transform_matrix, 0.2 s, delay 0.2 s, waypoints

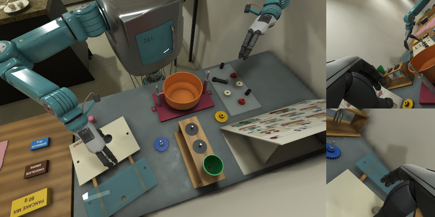R 491 -416 83, 2 0 -100, 100 2 2, 96, tips 15 -12 123, 21 106 124, 4 106 125. L 494 187 203, 21 -45 -86, -36 78 -50, 27, tips 15 -26 124, 21 -68 125, 4 -68 125. Base. Camera 737 -277 603, -46 20 -87, 52 85 -8
right matrix: -0.024 1.000 0.017 0.491 1.000 0.024 0.005 -0.416 0.004 0.017 -1.000 0.083; gripper: 0.096; thumb: 0.015 -0.012 0.123; index: 0.021 0.106 0.124; middle: 0.004 0.106 0.125
left matrix: -0.906 -0.365 0.215 0.494 -0.423 0.784 -0.454 0.187 -0.003 -0.502 -0.865 0.203; gripper: 0.027; thumb: 0.015 -0.026 0.124; index: 0.021 -0.068 0.125; middle: 0.004 -0.068 0.125
base: 0.000 0.000 0.000

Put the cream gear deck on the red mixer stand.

right matrix: 0.003 1.000 0.005 0.492 1.000 -0.003 0.002 -0.420 0.002 0.005 -1.000 0.068
left matrix: -0.904 -0.370 0.216 0.494 -0.428 0.782 -0.453 0.188 -0.002 -0.502 -0.865 0.203; thumb: 0.015 -0.025 0.124; middle: 0.003 -0.068 0.125
